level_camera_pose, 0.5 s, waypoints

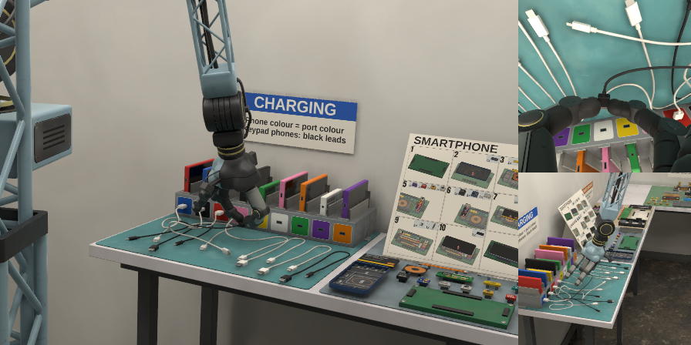R -13 440 1603, 18 94 29, -73 -7 69, 8, tips 0 -17 159, 30 126 155, 0 14 161, -30 126 156. Camera 495, 1 20 98, 100 -5 0
R497610651518594529427493569008t500500500i500500500m500500500r500500500

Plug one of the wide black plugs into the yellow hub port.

R496619645521594526437493577000t500511493m500482490r500499501
